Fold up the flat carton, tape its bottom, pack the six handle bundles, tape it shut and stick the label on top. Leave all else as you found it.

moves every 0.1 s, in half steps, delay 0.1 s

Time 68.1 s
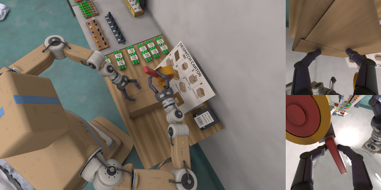C569 R519689348462499593410522463017t500481646i500515646e542681226 L496732340566570472538500592065t500541646i500459647e398673377

R448510480505498487500
R448508479504500489500
R448508479504500489500
R450508480504500489500
R462504485503500492500
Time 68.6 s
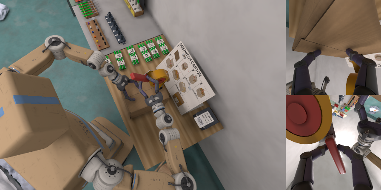C569 R506691343462499592414537465017t500482645i500515646e541682222 L496732340566570472538501592065t500541646i500459647e398672376

R479500493
hold
hold
R496498500497498508500 L489490510502498499500t500505500i500493500
R496498500494498512500 L483472519501494497500t500505501
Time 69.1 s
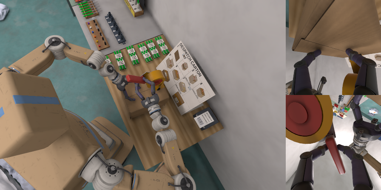C569 R503692341462499592415539465017t500482645i500515646e541683221 L496732340566570472538501592066t500542646i500459647e398672376

R496498500495500509500 L473470535498484492500t500501501
L458484551498474486500t500498500i500502500
R495500498498500505500 L451496559495470480500i500504500
L450500557495470480500
R497500499 L455512544496474482500
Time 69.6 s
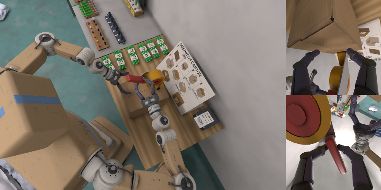C569 R503692341461499592413535464017t500482646i500516646e541683222 L487728353577562485520500598071t500544646i500456647e384675383

L462524527498480486500
L473530513497490490500
L487526504500496496500
L496514500
hold
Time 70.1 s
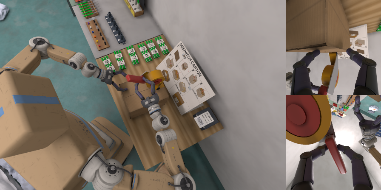C569 R503691341461499592413535464017t500482645i500515646e541683221 L481732358584554493507501600070t500543646i500456646e370685384

hold
L498510501i500501501
L500510500 B499501500
L503510501i500502501 B498501500
L505510502 B497502500
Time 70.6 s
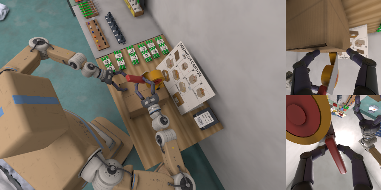C569 R502692341461499592413535464017t500482646i500516646e540683222 L481732358584553493507502600070t500543646i500456646e370685384

L508510503 B496503500
L511510504 B494503500
L512510506i500503501 B493504500
L514510506 B492505500
L517510507 B491505500
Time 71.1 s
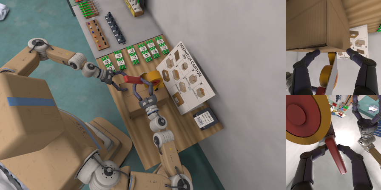C569 R499692340461499592413535464017t500482645i500516646e538683220 L481732358584553493508502600070t500543646i500457646e369685383

L518510509 B491505500
L521510507 B490506499
L524510508i500503501 B489507499
L525510510e530494494 B488507500
L528510511 B487508500
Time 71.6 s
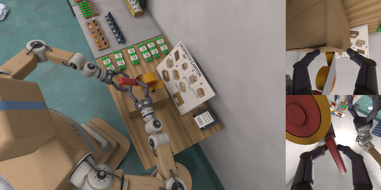C569 R494692337462499592413535464017t500482645i500516646e532683218 L481732358584553492508502600070t500543646i500457646e369685379

L528510511 B487508500
L528510511i500504501 B486508500
L528510513 B486508500
L530510512 B486509500
L530510512 B486509500
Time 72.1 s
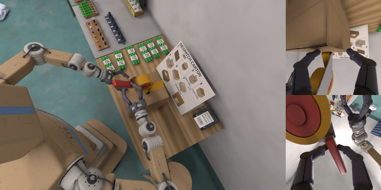C569 R486692334462499592413535464017t500482645i500516646e525683215 L481732358584553492508502600070t500543646i500457647e368684375

L530510512 B485509499
L531510514 B485509499
L532510511 B485509500
L530510512 B485509500
L530510512 B485509500
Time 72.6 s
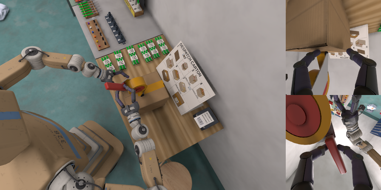C569 R478692330462499592413535464017t500482645i500516646e516683211 L481732358584553492508502600069t500543646i500457647e367683368

L530510512 B486509500
L528510511 B487508500
L528510511 B487508500
L528510511 B487508500
L525510510 B487507499
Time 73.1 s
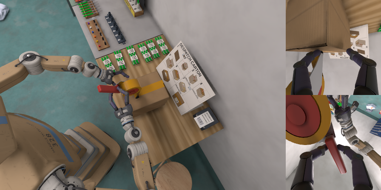C569 R470692327462499592413535464017t500482645i500516646e508683208 L481732358584553492508502600070t500543646i500457647e367682360

L522510509 B488507499
L523510507 B489507500
L521510507 B490506500
L519510507 B491505500
L516510506 B492505500
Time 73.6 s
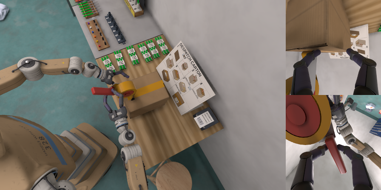C569 R463692324462499592413535464017t500482645i500516646e501683205 L481732358584553492509502600069t500543646i500458646e369680351

L515510504 B493504500
L513510505i500502501 B494504500
L510510502 B495503500
L507510501 B496503500
L504510500 B497502500
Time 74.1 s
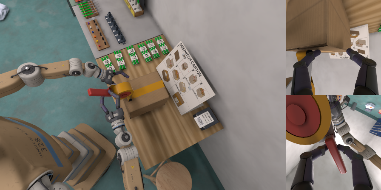C569 R460692323462499592413535464017t500482645i500516646e497683203 L481732358584553492509502600069t500543646i500458646e371679342

L503510501
hold
hold
R496498500502500499500 L497498499500500500500
R482500495505498497500 L497504499
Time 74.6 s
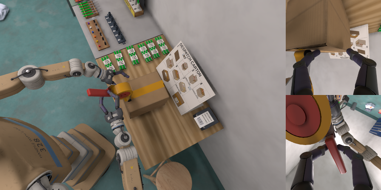C569 R459692323462499592413535464017t500482645i500516646e497683203 L481732358584554491509502600070t500543646i500457646e373679339

R470502492508498494500 L497508499
R466504490510498484500 L496510495
R473506491512498474500
R481506493514500469500t500534480i500456471
R481506493515500466500
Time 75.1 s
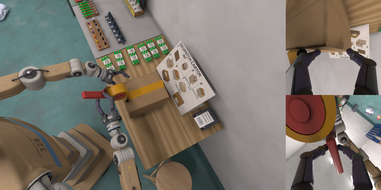C569 R453693321460497592421552467016t500483645i500515646e496685203 L482732358585552490509503600069t500543646i500458647e374679337

R476508492515500466500 Li500502501
R473510491515500466500i500455470 L494508496
R468512489514500464500 Li500502501
R462512485512500465500t500530482i500454468
R454510482512500470500
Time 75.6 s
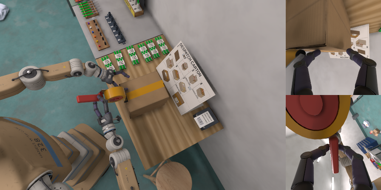C569 R447697318459498591441577476015t500485644i500517647e495688202 L482732358585552490509504600069t500543646i500458647e374679338

R454508482511500477500
R468504489506500486500
hold
R496496500 Li500501500
R497496499501498497500t500529484
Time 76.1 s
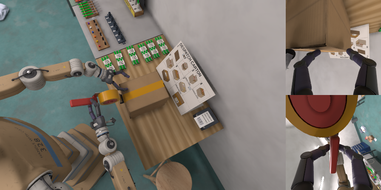C569 R440699315459498591452585481015t500486643i500517647e494691202 L482732358585552491509503600069t500543646i500458647e374679338

hold
hold
R501516502500500500500
R504534503 Li500501501
R512528506505500491500
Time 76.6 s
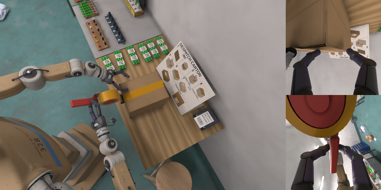C569 R440702315458498591451585480015t500486644i500517647e494691202 L482732358585552491509503600069t500543646i500457646e374679338

R518506509509500478500
R512496507513502467500
R504494503515502462500
R500494500516500459500
R497496499517500461500t500528485i500452466 Li500501501
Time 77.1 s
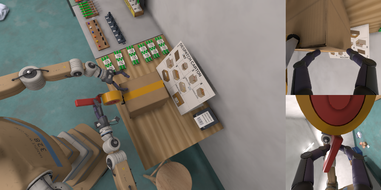C569 R443704316458498591471595488016t500486644i500518647e493692202 L482732358585552491509503600069t500543646i500457646e374679338

R498508501514502464500e503498505
R500520500511502472500
R504528503507502481500
R509528505503502492500 Li500500501
R522506509496502506500t500528485i500450465
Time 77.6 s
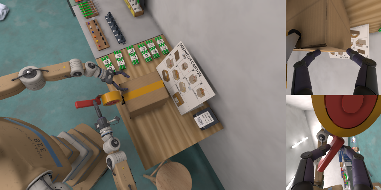C569 R442709316458499591490599496018t500485644i500519648e493693203 L482732358585552491509503600069t500543646i500458647e374680338

R536480514492502520500
R538468515490502525500
R538468515488502530500 Li500500501
R538468515488502530500
R533468513489502528500
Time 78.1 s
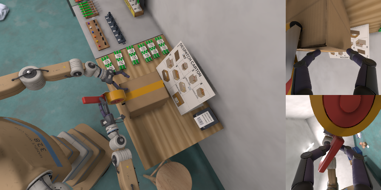C569 R451705320458498591465592486017t500485644i500519648e494691204 L482732358585552491509503600069t500543646i500458647e374679338

R520478508493502517500i500450464 Li500500501
hold
Li500499501
hold
R497496499 L494506496
R488492493 L494496496
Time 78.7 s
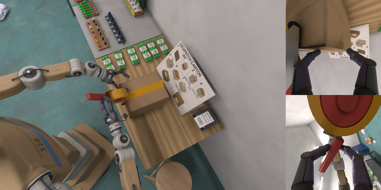C569 R454702321459498591454587481017t500485644i500519648e495689204 L482732358585552491509503600069t500543646i500457647e374679338

R475488485 L494486496
R466486481 L494474496
R463486478500498496500t500527486i500450463 L491466495502502499500i500500499
R472480478496492495500 L470472497498506496500i500501499
R485472474489484496500 L445480502497512493500
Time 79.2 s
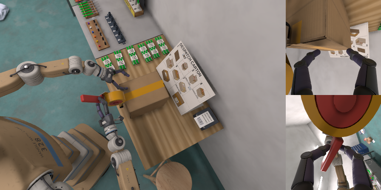C569 R448700317458499591455587480017t500485644i500518647e495688201 L481728358584553491510502600070t500543646i500457647e371677342

R502466448483478497500 L418488504495520489500
R515466417480476496500 L402494505493526486500
R531472398482478495500 L391498504493528486500
R542484398487482495500 L393502503493528486500
R556500404490488498500 L395506504493528486500
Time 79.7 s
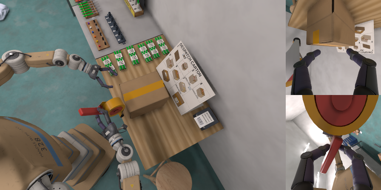C569 R452694298442513581462583460017t500485644i500518647e494672187 L459726359586543473528504596069t500543646i500458647e347682361

R567514414493492499500 L394508507492528484500
R580530439 L396506506492528484500
R588542466 L396508506493526486500
R592552493 L396508506493526486500
R594554515503502496500 L394504507495526485500
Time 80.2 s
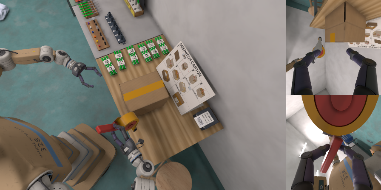C569 R473701282438517577464581454017t500485645i500518647e489664176 L432728360582530452550504587069t500543646i500458647e326686366

R593550526504504498500 L399502507495526485500
R585544528502506499500 L404502504493524486500
R564532522 L426500503494520487500
R543518515 L450500502497514493500
R520506506 L473498500498508496500
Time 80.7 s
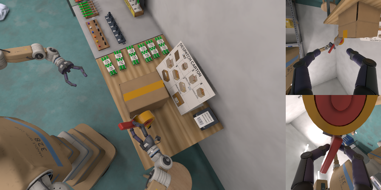C569 R494713288440515579463582456017t500485645i500518647e495675189 L409729361574518436565500576069t500543646i500458647e315686367

Ri500451462
hold
hold
hold
hold
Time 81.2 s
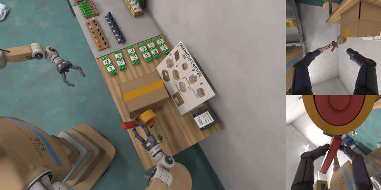C569 R496714289441516579463582456017t500484645i500517646e495676191 L407729361573518434567500574069t500543646i500458647e314685367

L496498500
Ri500452464
hold
L496496500
hold
hold
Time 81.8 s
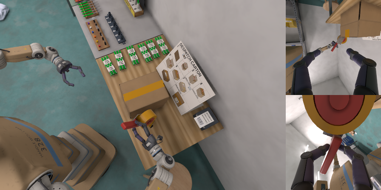C569 R496714289441516579463582456017t500484645i500517646e495676191 L407729361573518434567500574069t500543646i500458647e314685367

B501500499
L497498499 B506500495
B512500488
B519501482
B525501477
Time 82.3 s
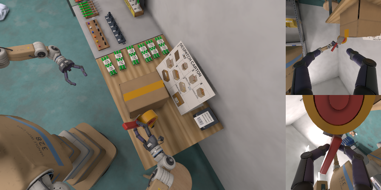C569 R498714288443516580462582457017t500484645i500517646e496676191 L411729363571517432569500573069t500543646i500458647e318685370

B530500472
B535500467
B538500463
B542500460
B544500458
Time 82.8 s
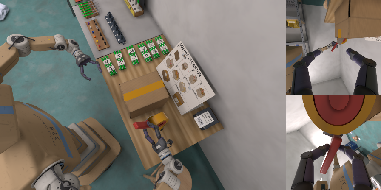C569 R513714287452516586457582461017t500484645i500517646e499676191 L435729371563517424577500564069t500543646i500458647e341685388

R498496501 B545500457
B546500456
B546500457
B544500459
B539500462
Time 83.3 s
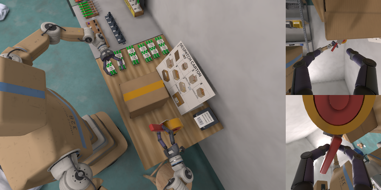C569 R532714283467516593451582469017t500484645i500517646e502676190 L468729378550517415586500551069t500543646i500458647e378685409

B536501465
B532501469
B527500475
B522500480
B516500485
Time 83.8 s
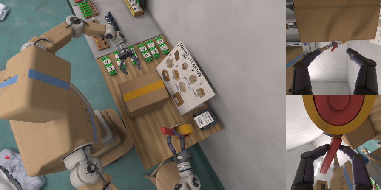C569 R545714277477516596448582474017t500484645i500517646e504676188 L492729379540518410591500541069t500543646i500458647e408685422

B509500491
hold
hold
hold
hold
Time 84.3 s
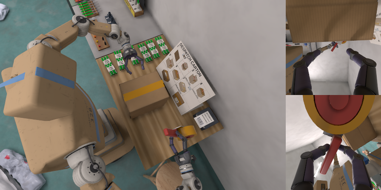C569 R547713276480516597448582476017t500484645i500517646e505676188 L497729379538518409592500539069t500543646i500458647e416685424

hold
hold
hold
R501512502495494489500 L496506500t500497500i500504500
R507534505489488481500 L495518498t500488500i500512500
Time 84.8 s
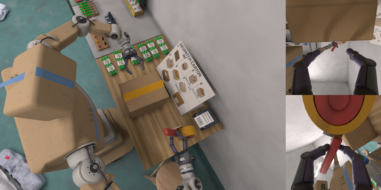C569 R547714276479516596448582475017t500484645i500517646e505676188 L497729379538518409592500539069t500543646i500458647e416685424

R515552508483482475500 L496532497t500488500
R520564510480478468500 L496538497t500491499i500513498
R522570509478474464500 L494540496t500497500i500503500
R520570510479474466500 L494540496t500489497i500516496
R515560508480476468500 L493540495t500500501i500498501
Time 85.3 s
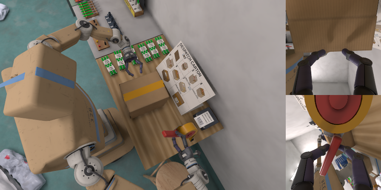C569 R552732278468537587476586455017t500484645i500517646e517674203 L497739378538517409592500539043t500531646i500471646e418690421

R510550506482478473500 L493540495t500502501
R504536503490486483500 L494538496
R498528501 L494536496t500502500
R496526500 L494526496500500500500
R494526501500500496500 L496516495
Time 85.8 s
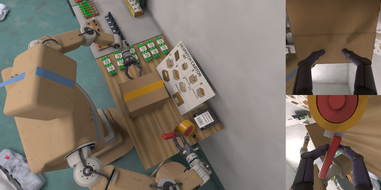C569 R554744279464551578495583444017t500483645i500516646e523675217 L496750377538517409592500539044t500531646i500470647e422696415

R479530503490494485500 L497506499
R466534508482490471500
R460536504477486467500
R462538499475484467500
R467540496475482467500
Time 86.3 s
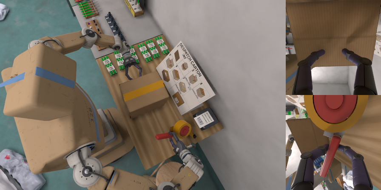C569 R548755279469566568515574435016t500483646i500516645e522673214 L496751377538517409592500539044t500531646i500470647e423698413

R472538493474482468500
R476536487474482470500t500531483
R480534485474480473500
R484532481473480475500
R488528479473478475500e509500524
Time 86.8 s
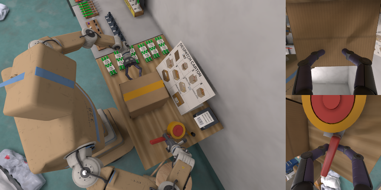C569 R542767276480587545545549425016t500483646i500515645e523668214 L496751377538517409592500539044t500531646i500470647e424698413

R492526475473478475500
R494522474472478478500
R499516474471478481500
R501514470469476482500
R504508471470476483500i500454467e511508541
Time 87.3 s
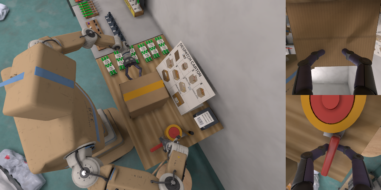C569 R542774268493598517568517429016t500482646i500515645e525667221 L496751377538517409592500539044t500531646i500470647e424698413

R505504473471478485500
R502502481482488491500
hold
R498498496497500499500
L496496497
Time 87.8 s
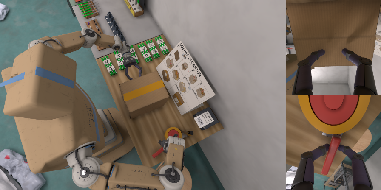C569 R544776263501600501577500436016t500483645i500516646e526667227 L496751377538517409592500539044t500531646i500470647e423698413

hold
hold
hold
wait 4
R497496499501500497500
hold
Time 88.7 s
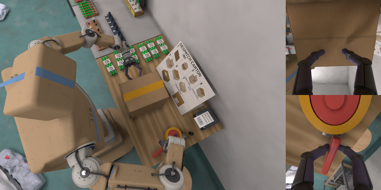C569 R544776263501600500577499436016t500483645i500516646e526667228 L496751377538517409592500539044t500531646i500470647e423698413

hold
hold
R497496499501500497500
hold
L496496497
hold
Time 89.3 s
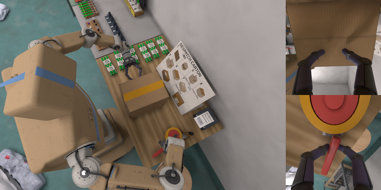C569 R544775263502600501577499436016t500483645i500516646e526666226 L496751377538517409592500539044t500531646i500470647e423698413

R498496501
R498498501499500503500t500516493i500472486
Rt500501500i500499500
Rt500498500i500502500 L497496499
Rt500496500i500503500
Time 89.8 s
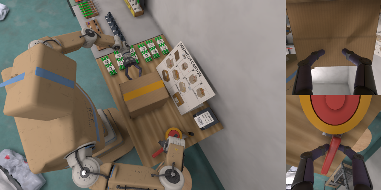C569 R544776263501600501577500436020t500482646i500518647e526667227 L496751377538517409592500539044t500531646i500470647e423698413

Rt500489500i500509499
Rt500486500i500513499
Rt500491500i500511500
Ri500505500
hold
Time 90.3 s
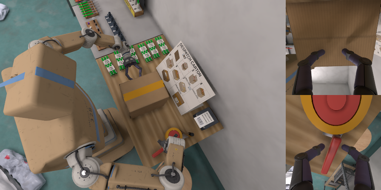C569 R544775263501600501577499436046t500469646i500531646e526667227 L496751377538517409592500539044t500531646i500470647e423698413

hold
R497486499
R497468499499498503500
R497452499
R498446501
R493452512505512511500
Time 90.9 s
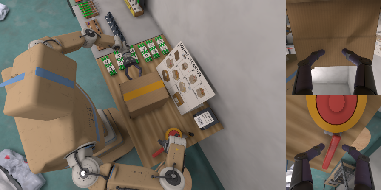C569 R544770263500600500577500437046t500469646i500531646e526663226 L496751377538517409592500539044t500531646i500470647e423698413

R485466534515532531500
R481476549522548545500
R480480554520554550500
R479482557516556552500
R476484556512556552500
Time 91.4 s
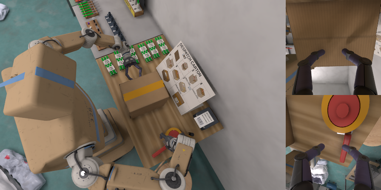C569 R540762272475595516551527418046t500469646i500531646e526663226 L496751377538517409592500539044t500531646i500470647e423698413

R475484554509556551500
R476486552506556550500
R475486554506558553500
R474486552503556552500
R472486553504556554500
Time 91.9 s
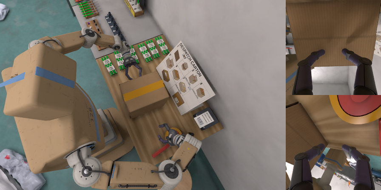C569 R533758288449575543487542410046t500469646i500531646e526674233 L496751377538517409592500539044t500531646i500470647e423698413

R472488551506556553500
R472488551507556552500
R472486551510554553500
R472486551514550553500
R472488551519548553500
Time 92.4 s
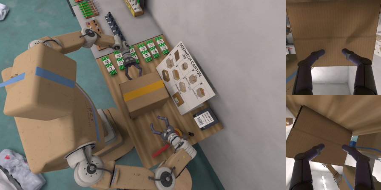C569 R527754303448546572429524434046t500469646i500531646e520690226 L496751377538517409592500539044t500531646i500470647e423698413

R478488542520540546500
R484490528516528532500
R488494517510516517500
hold
R495496503503502501500
